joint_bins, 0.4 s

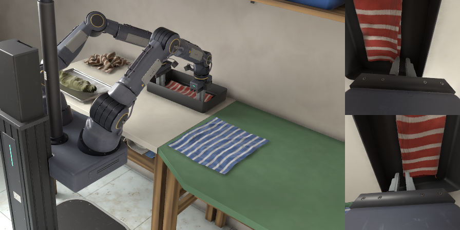R joints -11 53 -18 65 -7 56 -87, 634 -209 32, 12 0 -99, 99 0 12, 16. L joints -10 62 20 60 -43 66 -51, 621 26 33, 12 0 -99, -99 0 -12, 16. Torso joints 417. Base. Camera -837 -1174 919, 69 53 -49, 63 -77 7

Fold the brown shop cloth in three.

124 119 129 114 127 155 128 55 122 120 131 113 135 151 120 56 128 128 128 128
